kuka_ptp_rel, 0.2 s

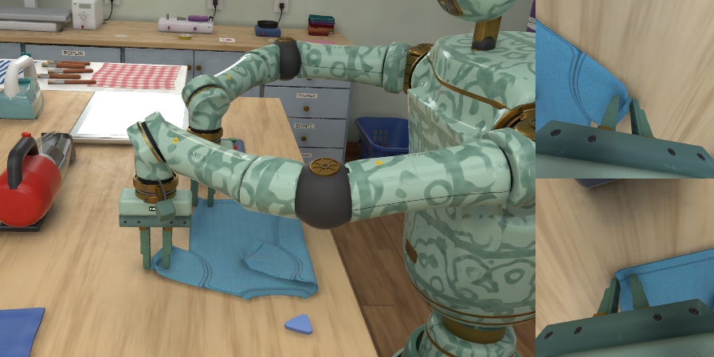R joints 98 31 -95 89 -123 100 -63, 546 -151 894, 1 1 -100, -100 0 -1, 20. L joints 90 8 -78 53 112 -112 -10, 624 82 894, 0 0 -100, 100 0 0, 20. Torso joints 271. Base. Camera 564 976 1433, -12 -91 -40, -99 10 6

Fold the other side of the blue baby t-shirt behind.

R: PTP_REL {A1 0.00, A2 0.15, A3 -0.01, A4 0.41, A5 -0.04, A6 0.00, A7 0.17}
R: GRIP(17.6)
L: PTP_REL {A1 -0.02, A2 0.25, A3 -0.06, A4 0.48, A5 0.39, A6 -0.29, A7 0.50}
L: GRIP(18.9)
